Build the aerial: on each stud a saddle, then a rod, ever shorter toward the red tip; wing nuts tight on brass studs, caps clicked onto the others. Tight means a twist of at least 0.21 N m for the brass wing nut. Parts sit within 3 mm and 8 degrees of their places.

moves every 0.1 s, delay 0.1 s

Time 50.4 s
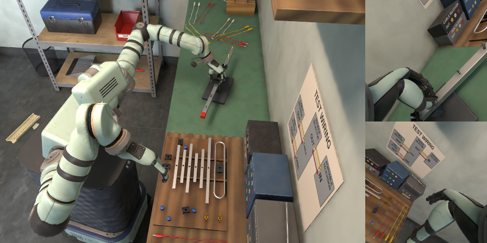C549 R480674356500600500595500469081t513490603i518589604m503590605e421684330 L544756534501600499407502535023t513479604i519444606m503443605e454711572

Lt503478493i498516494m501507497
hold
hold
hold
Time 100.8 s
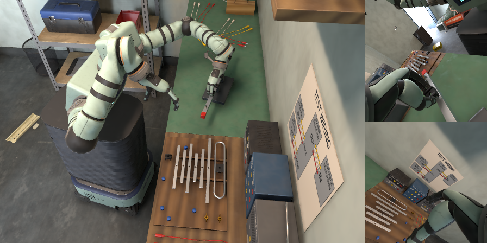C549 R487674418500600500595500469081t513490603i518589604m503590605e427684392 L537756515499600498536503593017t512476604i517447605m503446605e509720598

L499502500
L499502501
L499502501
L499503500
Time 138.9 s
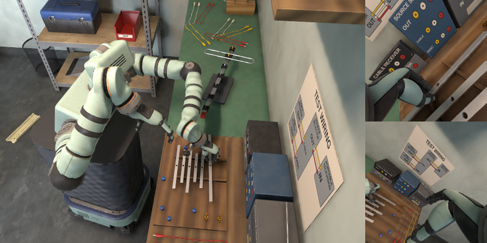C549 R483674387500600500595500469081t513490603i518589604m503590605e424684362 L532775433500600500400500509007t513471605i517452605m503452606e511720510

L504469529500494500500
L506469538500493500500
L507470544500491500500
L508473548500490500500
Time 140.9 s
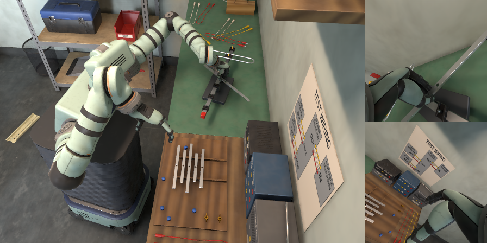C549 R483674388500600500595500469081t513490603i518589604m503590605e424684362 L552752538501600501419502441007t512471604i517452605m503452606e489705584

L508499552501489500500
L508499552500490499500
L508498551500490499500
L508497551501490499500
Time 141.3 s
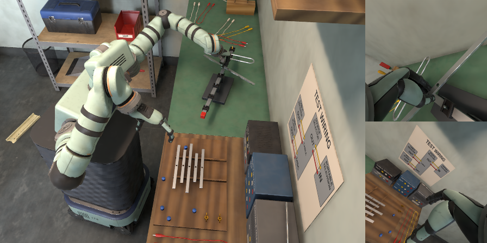C549 R483674388500600500595500469081t513490603i518589604m503590605e424684362 L556753561501600501430501429007t512471604i517452605m503452606e481706591

L508498551501489499500
L508498552501489500500
L509498551501490499500
L509498551501490499500
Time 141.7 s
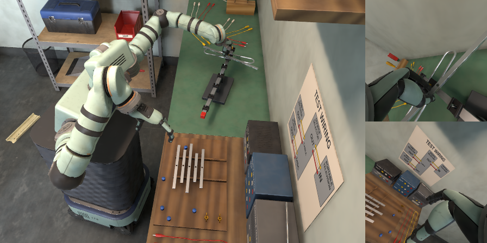C549 R483674388500600500595500469081t513490603i518589604m503590605e424684362 L560752584501600502443502418007t512471604i517452605m503452606e477707594

L508498550501490499500
L507500546501490499500
L506502539501492499500
L504503526501495499500
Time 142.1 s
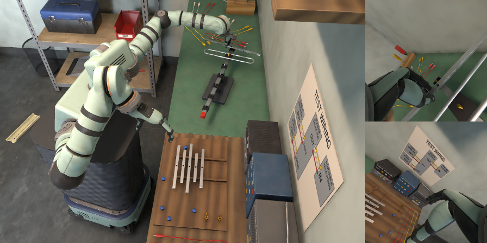C549 R483674388500600500595500469081t513490603i518589604m503590605e424684362 L564753606501600502456502410007t512471604i517452605m503452606e478708594

L502504515501497500500
L501502506501498500500
L500499501
hold
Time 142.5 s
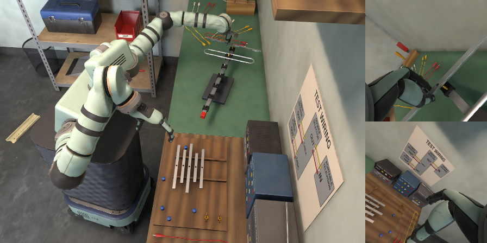C549 R483674388500600500595500469081t513490603i518589604m503590605e424684362 L566755612501600503460503409007t512471604i517452605m503452606e480709593

hold
L499498499500500499500
hold
L499499499
L499500499500499499500
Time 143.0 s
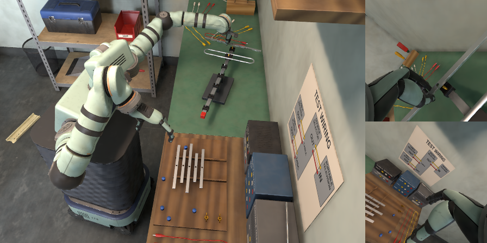C549 R483674388500600500595500469081t513490603i518589604m503590605e424684362 L566755612501600503460503409007t512471604i517452605m503452606e480710593

L500501498499498498500
L501501498499498498500
hold
L499499499500499500500
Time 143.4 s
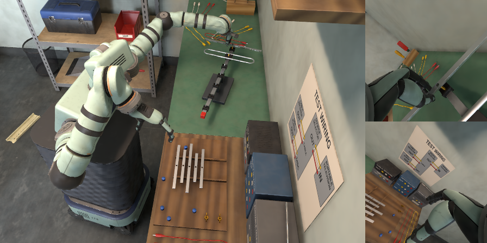C549 R483674388500600500595500469081t513490603i518589604m503590605e424684362 L566756611503600502462503408007t512471604i517452605m503452606e480710593

hold
hold
hold
hold
hold
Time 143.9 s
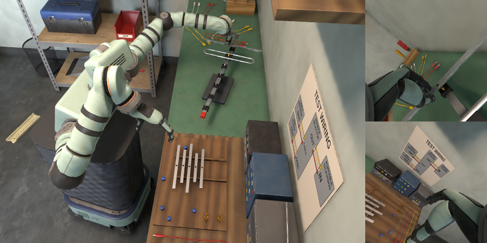C549 R483674388500600500595500469081t513490603i518589604m503590605e424684362 L566757611503600502463503407007t512471604i517452605m503452606e480710593

L499497498
hold
L498497498
hold
hold
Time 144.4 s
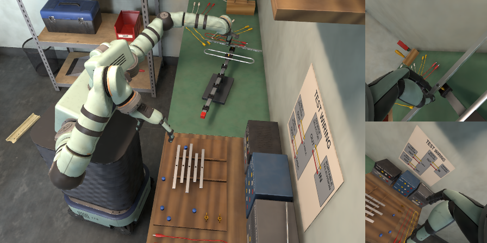C549 R483674388500600500595500469081t513490603i518589604m503590605e424684362 L566756611503600502463503407007t512471604i517452605m503452606e480710593

L499499500t501480492i500514494
L499499501
L499499501
L498499500t501479492i498511495
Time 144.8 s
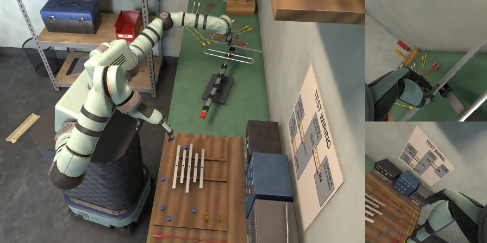C549 R483674388500600500595500469081t513490603i518589604m503590605e424684362 L566757611503600502462503407007t512471605i520453605m503452606e480710593

L498500499
L499501499
L499501499
L499501500
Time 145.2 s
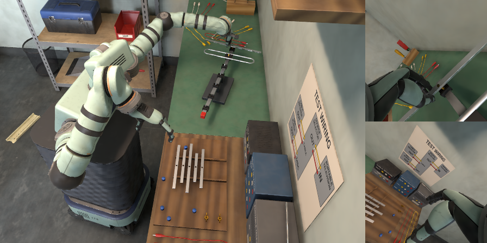C549 R483674388500600500595500469081t513490603i518589604m503590605e424684362 L566758611503600502463503407007t512472605i519453605m503452606e480710593

hold
hold
Lt503479492
hold
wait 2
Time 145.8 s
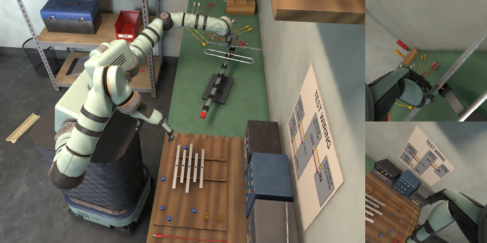C549 R483674388500600500595500469081t513490603i518589604m503590605e424684362 L566758611503600502463503407007t512472605i519453605m503452606e480710593

L498496499
L499494499
L500496499
L500499499
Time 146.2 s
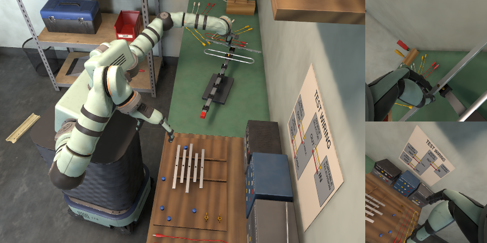C549 R483674388500600500595500469081t513490603i518589604m503590605e424684362 L566757611503600502463503407007t512472605i519453605m503452606e480710593

L499499500
L498498501
L497498501t504478492
L497498499
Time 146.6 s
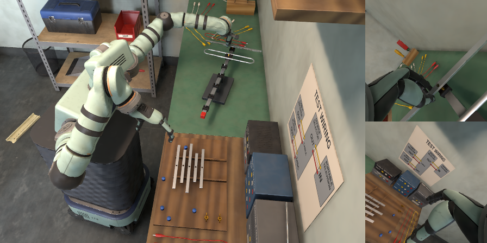C549 R483674388500600500595500469081t513490603i518589604m503590605e424684362 L566758611503600502463503407007t512472605i519453605m503452606e480710593

hold
L498498498
L499498497
L500498498
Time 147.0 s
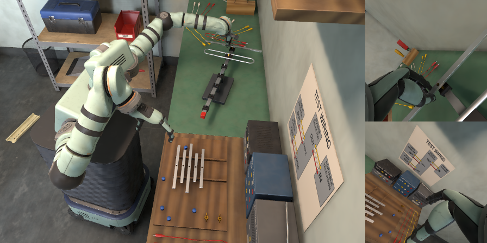C549 R483674388500600500595500469081t513490603i518589604m503590605e424684362 L566758611503600502463503407007t514471605i519452605m503452606e480710593

L501498499
L501498500
L499498500
L498499500
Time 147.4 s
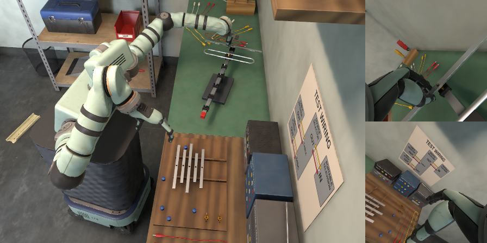C549 R483673388500600500595500469081t513490603i518589604m503590605e424684362 L566758611503600502463503407007t513471605i519452605m503452606e481710593

hold
L499500500
hold
Lt501479492i498513495
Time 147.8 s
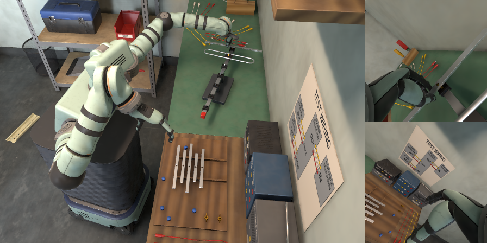C549 R483674388500600500595500469081t513490603i518589604m503590605e424684362 L566758611503600502463503407007t514471605i519452605m503452606e480710593

hold
hold
L498498499501500500500
L498499500
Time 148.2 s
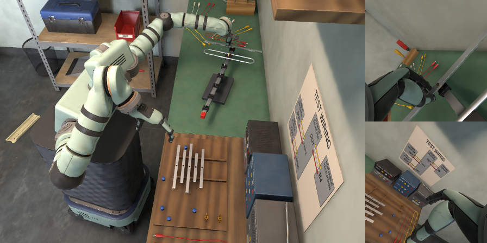C549 R483674388500600500595500469081t513490603i518589604m503590605e424684362 L566759611503600502462503407007t513471605i518452605m503452606e480710593

L498501500
L499501499
L499502499
L499503499
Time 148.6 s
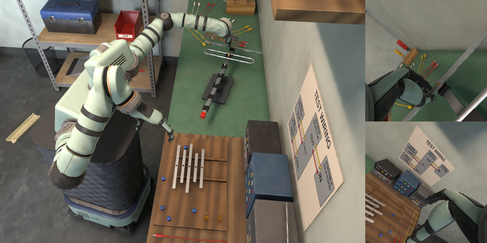C549 R483674388500600500595500469081t513490603i518589604m503590605e424684362 L566760611503600503462504407007t513471605i518452605m503452606e480710593

L499502500
L498501500
L498500499
hold
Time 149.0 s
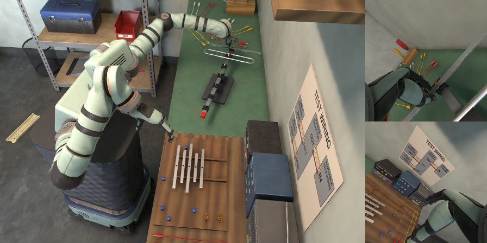C549 R483674388500600500595500469081t513490603i518589604m503590605e424684362 L566762611503600503462504407007t513471605i518452605m503452606e480711593

hold
L499498500t500489497i500507498m500505498
Lt499500500i500501500m500501500
Lt500501500i500499500m500499500
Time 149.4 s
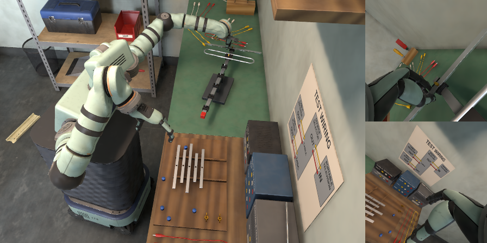C549 R483674388500600500595500469081t513490603i518589604m503590605e424684362 L566762611503600503463504407008t513472605i518452606m503452606e480711593

Lt500501500i500498500m500498500
Lt500501499i500498499m500498499
Lt500502500i500497500m500497500
Lt500505500i500494500m500493500
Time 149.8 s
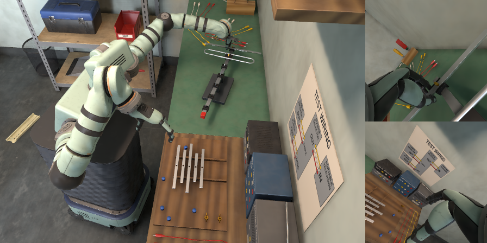C549 R483674388500600500595500469081t513490603i518589604m503590605e424684362 L566762611503600503462504407012t513474605i518450605m503450606e481711593

Lt500503499
Lt500502499m500497499
hold
hold
L499497499
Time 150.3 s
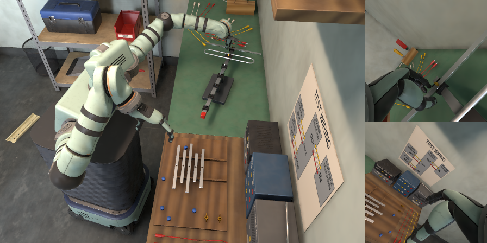C549 R483674388500600500595500469081t513490603i518589604m503590605e424684362 L566762611503600503462504407021t513477604i518444605m503445605e480711593

L499494498500501501500t500499500
L498491495
L497486488500502500500t500500501
L497481477500505499500
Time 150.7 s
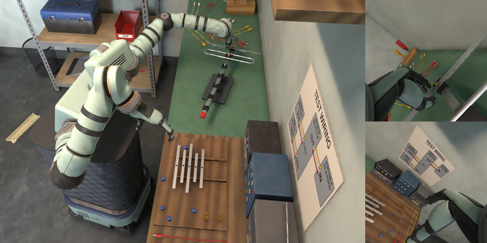C549 R483674388500600500595500469081t513490603i518589604m503590605e424684362 L566759610502600503461504408020t513477604i518444605m503445605e480711593

L496481466500507500500
L494484456500509501500
L494489450499510501500
L494494448499510500500
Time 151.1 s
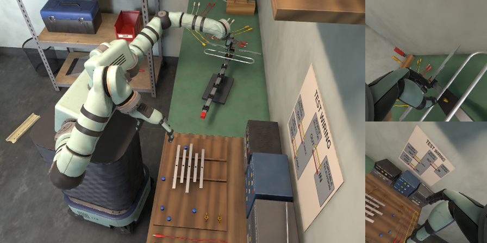C549 R483674388500600500595500469081t513490603i518589604m503590605e424684362 L564753594503600503451504413021t513477605i518444605m503445605e479709594

L494497448499511500500t500500499
L494498447499511501500
L494499447500511501500
L494499447500511501500e516497487
